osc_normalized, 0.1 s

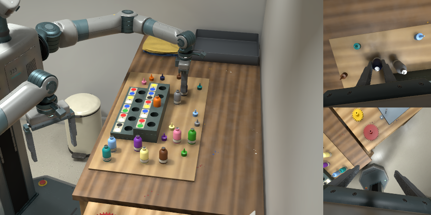R 440 -265 248, 0 0 -100, -54 -84 0, 128. L 591 559 49, 0 0 -100, 25 -97 0, 33. Base. Camera 1209 -1159 1211, -32 75 -57, 92 40 0

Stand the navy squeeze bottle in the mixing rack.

[0.000, 0.000, 0.000, 0.000, 0.000, 0.000, -1.00, -0.001, -0.003, 0.039, 0.000, 0.000, 0.000, 0.52, 0.000, 0.000, 0.000]
